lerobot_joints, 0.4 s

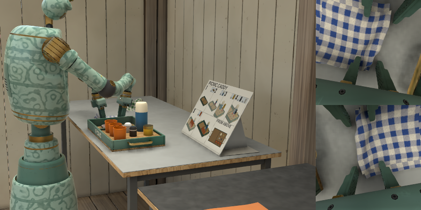R joints 55 -2 -61 66 95 -126 -80, 444 18 19, -21 0 -98, -2 100 0, 44. L joints 60 18 -93 113 79 -113 133, 343 22 20, 20 1 -98, 1 -100 0, 33. Torso joints 340. Base. Camera -256 -2318 556, 36 91 -19, 93 -37 0
{"right_j1.pos": 55.2, "right_j2.pos": -1.9, "right_j3.pos": -61.3, "right_j4.pos": 66.1, "right_j5.pos": 94.8, "right_j6.pos": -126.5, "right_j7.pos": -80.4, "right_grip.pos": 40, "left_j1.pos": 60.2, "left_j2.pos": 17.8, "left_j3.pos": -92.6, "left_j4.pos": 113.1, "left_j5.pos": 78.7, "left_j6.pos": -113.5, "left_j7.pos": 133.3, "left_grip.pos": 30, "t1.pos": 339.8, "forward.pos": 0.0, "left.pos": 0.0, "turn_left.pos": 0.0}

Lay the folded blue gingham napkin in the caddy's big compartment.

{"right_j1.pos": 54.5, "right_j2.pos": -2.4, "right_j3.pos": -60.8, "right_j4.pos": 64.9, "right_j5.pos": 93.0, "right_j6.pos": -125.6, "right_j7.pos": -81.9, "right_grip.pos": 40, "left_j1.pos": 59.5, "left_j2.pos": 17.9, "left_j3.pos": -92.7, "left_j4.pos": 112.4, "left_j5.pos": 77.4, "left_j6.pos": -112.4, "left_j7.pos": 132.3, "left_grip.pos": 30, "t1.pos": 340.0, "forward.pos": 0.0, "left.pos": 0.1, "turn_left.pos": 0.0}
